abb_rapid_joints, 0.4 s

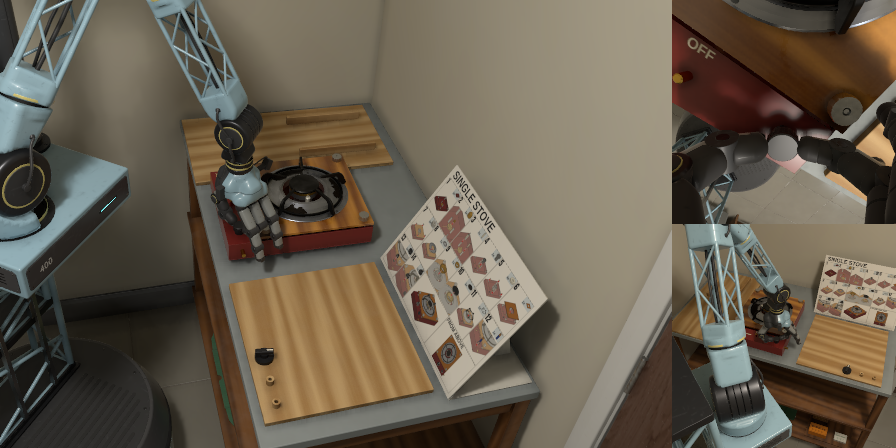R joints -76 32 -37 133 43 27 23, 395 325 77, 0 0 -100, 94 -34 0, 24, tips 0 -26 157, 30 94 176, 0 22 160, -30 96 176. Torso joints 482. Base. Camera 999 -851 1247, -23 72 -65, 93 37 8
MoveAbsJ [-76.1,31.7,-36.7,132.7,43.4,27.3,23.4], vmax, fine, tool0;
g_MoveTo 24.2;
Set_thumb [0.0,-25.9,157.4];
Set_index [30.3,94.2,176.3];
Set_middle [0.0,21.6,159.5];
Set_ring [-30.3,95.7,176.0];
Set_torso [481.8];
Set_base [0.0,0.0,0.0];

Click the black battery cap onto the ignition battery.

MoveAbsJ [-74.8,32.5,-35.2,132.7,44.6,26.3,22.2], vmax, fine, tool0;
g_MoveTo 9.5;
Set_thumb [0.0,-22.9,156.0];
Set_index [30.3,94.1,176.4];
Set_middle [0.0,15.8,157.3];
Set_ring [-30.3,96.2,175.9];
Set_base [0.0,0.1,0.0];
